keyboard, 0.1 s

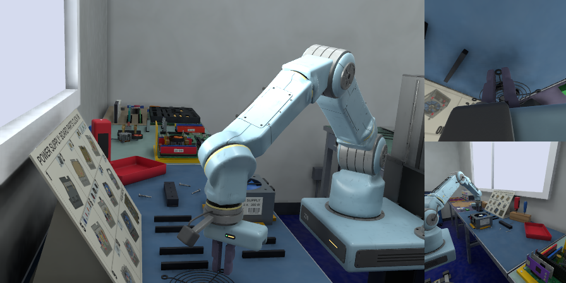R 34 374 687, 0 100 0, 90 1 -44, 11. Base. Camera 411, 1 21 98, 100 -6 0

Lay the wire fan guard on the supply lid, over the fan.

> d4 r8 w19 x11
